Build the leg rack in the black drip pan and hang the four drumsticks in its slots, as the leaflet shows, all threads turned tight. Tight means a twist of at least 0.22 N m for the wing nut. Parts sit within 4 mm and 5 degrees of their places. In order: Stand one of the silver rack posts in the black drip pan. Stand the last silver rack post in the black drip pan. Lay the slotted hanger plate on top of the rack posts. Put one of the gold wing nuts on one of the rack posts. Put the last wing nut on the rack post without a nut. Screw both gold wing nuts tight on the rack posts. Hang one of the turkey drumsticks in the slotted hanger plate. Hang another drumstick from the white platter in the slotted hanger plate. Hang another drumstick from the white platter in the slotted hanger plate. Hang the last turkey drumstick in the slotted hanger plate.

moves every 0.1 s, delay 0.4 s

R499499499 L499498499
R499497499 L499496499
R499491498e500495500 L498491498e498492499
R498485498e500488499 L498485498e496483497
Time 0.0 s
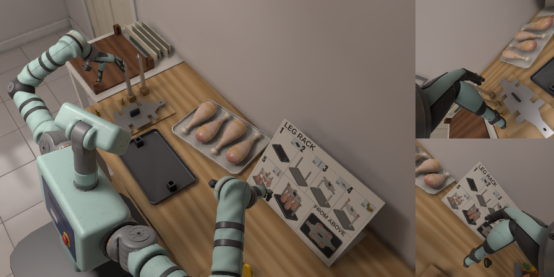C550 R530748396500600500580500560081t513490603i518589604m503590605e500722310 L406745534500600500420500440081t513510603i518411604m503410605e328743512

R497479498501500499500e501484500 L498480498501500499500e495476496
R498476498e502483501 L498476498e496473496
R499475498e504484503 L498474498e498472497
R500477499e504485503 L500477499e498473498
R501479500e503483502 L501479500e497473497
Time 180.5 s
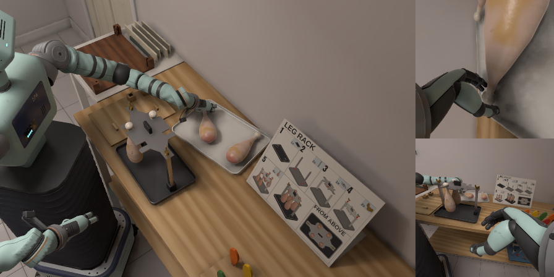C550 R406752386478580556593500537046t512510605i518568605m504569605e323723335 L494808548496589546400500491046t512490605i518432605m504432605e407765561

L498493510474500498500
L498493510474500498500
L498494510475500497500
L498494509475500497500
L498494509474500497500
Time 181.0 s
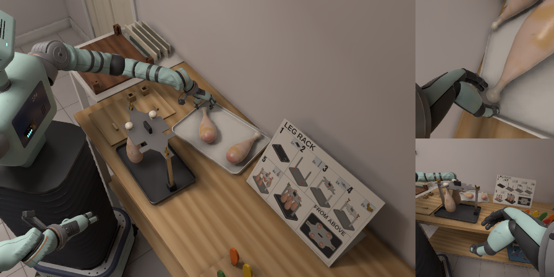C550 R406752386478580556593500537046t512510605i518568605m504569605e323723335 L493805551499600501400500491046t512490605i518432605m504432605e400762572

L499495510474500497500
L499495509474500497500
L498495508475500497500
L498496506481500498500
L499497504487500499500
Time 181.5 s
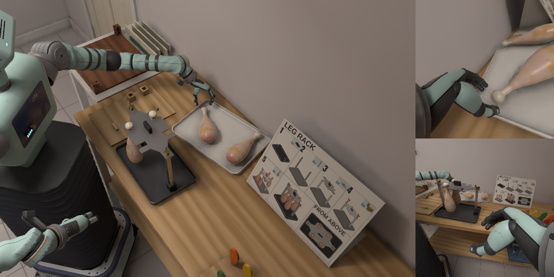C550 R406752386478580556593500537046t512510605i518568605m504569605e323723335 L493802555504586449400500491046t512490605i518432605m504432605e395762576

L499498501493500499500
hold
hold
hold
hold
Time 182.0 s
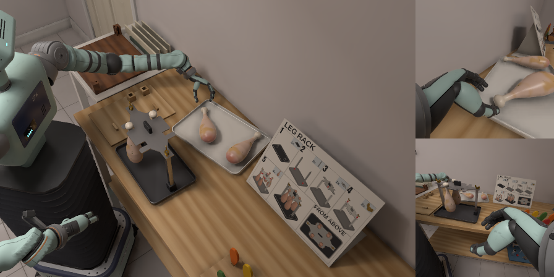C550 R406752386478580556593500537046t512510605i518568605m504569605e323723335 L493801557507570428400500491046t512490605i518432605m504432605e396764573

L499502498
L499505495500499501500
L499508492
L499511489500499500500
L500511489500499500500
L500509490
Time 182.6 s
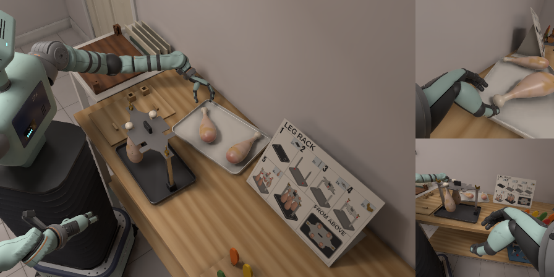C550 R406752386478580556593500537046t512510605i518568605m504569605e323723335 L493803556507570428400500490046t512490605i518432605m504432605e396765573

L500507492
L500504495
hold
L499499499
Lt500496500i500503500m500503500
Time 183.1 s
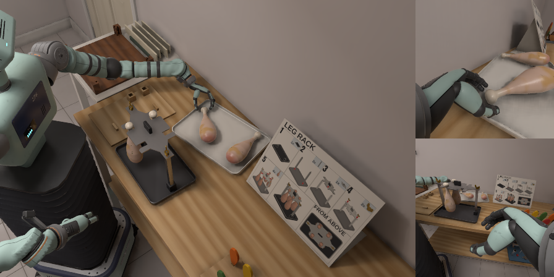C550 R406752386478580556593500537046t512510605i518568605m504569605e323723335 L493808551507570429401499490046t512490605i518432605m504432605e396768569

Lt500493500i500505500m500505500
Li500505500
Lt500495500i500505500m500505500
Lt500496500i500505500m500505500
Lt500495500i500505500m500505500
Li500504500m500505500
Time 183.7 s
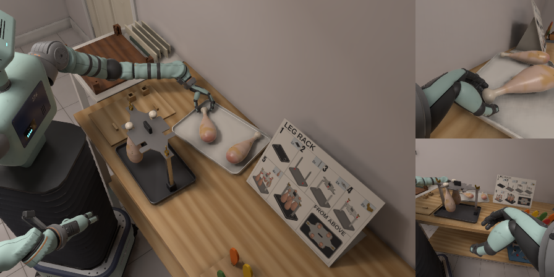C550 R406752386478580556593500537046t512510605i518568605m504569605e323723335 L493809550507570429401499489037t512485605i518436605m504436605e396768569

Lt500495500i500505500m500505500
Lt500500499i500499500m500505500
Lt501490498i500505499m500502499
Lt502481494i500510497m500504498
Lt503473491i499515495m500506497
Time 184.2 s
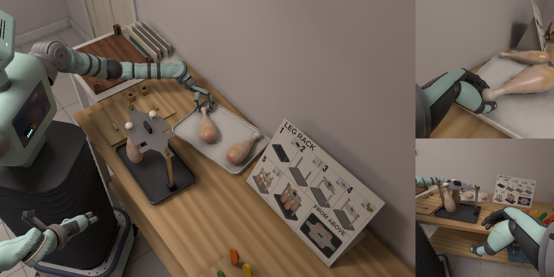C550 R406752386478580556593500537046t512510605i518568605m504569605e323723335 L493809550507570429401499489026t512481605i518442605m504442606e396768569

Lt503476492m500508497
Li499515496m500509497
hold
hold
hold
L499495499502500500500
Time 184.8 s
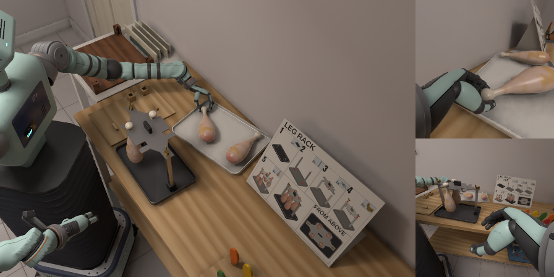C550 R406752386478580556593500537046t512510605i518568605m504569605e323723335 L493809550507570429401499490022t512477604i518443605m503442605e396768569

L500490498505500501500
L500482497511500501500
L500474494516500501500
L500467490519500502500
L501463488521500502500
L501463485522500502500
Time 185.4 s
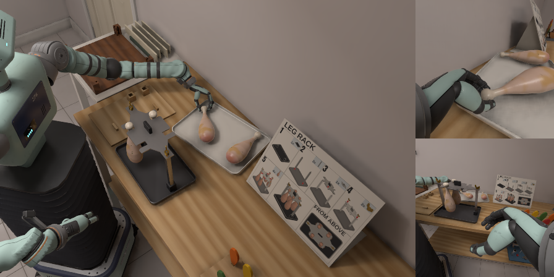C550 R406752386478580556593500537046t512510605i518568605m504569605e323723335 L494805549506576435401499490021t512477604i518444605m503443605e395766572

L501464482522500503500
L502465480522499503500
L502467478522500503500
L502469476522501502500e529487481
L502471474522502502500e530489476
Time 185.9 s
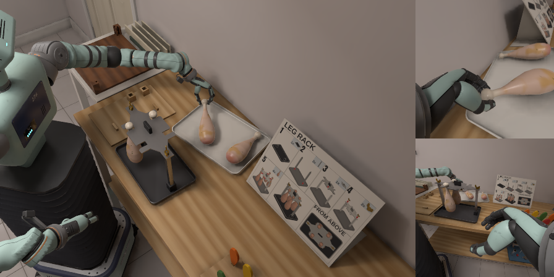C550 R406752386478580556593500537046t512510605i518568605m504569605e323723335 L494790544504594466401500490021t512477604i518444605m503443605e400755578

L502475472521506501500e528488476
L502479472521509501500
L502482472520511501500
L501485471520512500500
L501489470520512498500
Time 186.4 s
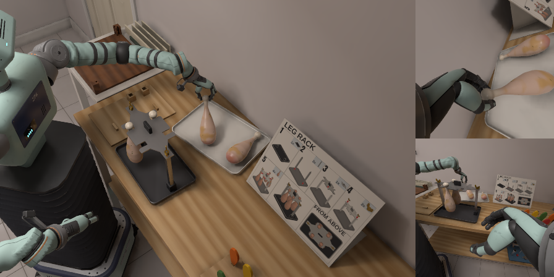C550 R406752386478580556593500537046t512510605i518568605m504569605e323723335 L496773530500599513400501494021t513477604i518444605m503443605e415747569

L501490471519512498500
L500487475516510498500
L500481481512508498500
R498498501 L498474489506506499500
L496469494502504500500
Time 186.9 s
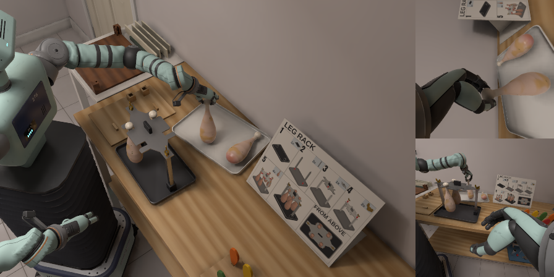C550 R406752386478580556593500537046t512510605i518568605m504569605e323723335 L497766517507589546401501514021t513477604i518443605m503444605e425743555

L490473491500507499500
L484481485500513499500
L479489480500518500500
L475495475500522500500
L473498473500524500500t500479493i499515495
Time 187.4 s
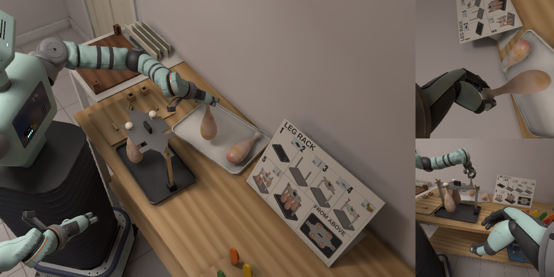C550 R406752386478580556593500537046t512510605i518568605m504569605e323723335 L497754509516580558404500527021t514477604i518443605m503444605e428739550

L473499474499524501500
L474499475499522501500
L475500476499520500500
L476502478499516500500
L479503482500512501500
